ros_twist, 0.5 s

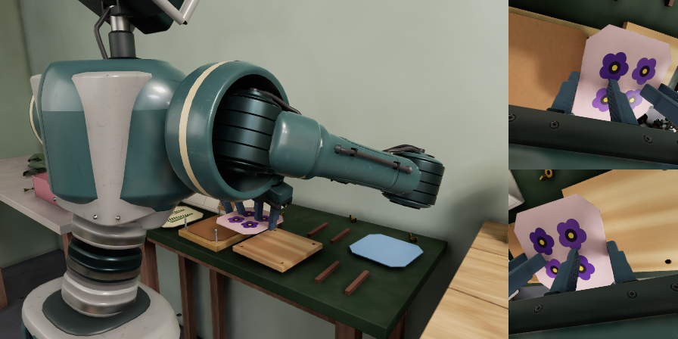R 369 -12 86, 18 26 -95, -9 -96 -28, 38. L 378 99 86, 14 -29 -95, -7 -96 28, 39. Base. Camera -304 -538 434, 75 62 -25, 64 -77 -2

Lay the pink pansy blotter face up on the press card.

right_twist: {linear: {x: -0.001, y: 0.185, z: -0.008}, angular: {x: 0.01, y: 0.00, z: 0.06}}
right_gripper: {position: 0.037}
left_twist: {linear: {x: -0.006, y: 0.184, z: -0.007}, angular: {x: -0.01, y: 0.00, z: 0.05}}
left_gripper: {position: 0.038}
cmd_vel: {linear: {x: 0.000, y: 0.000}, angular: {z: 0.000}}
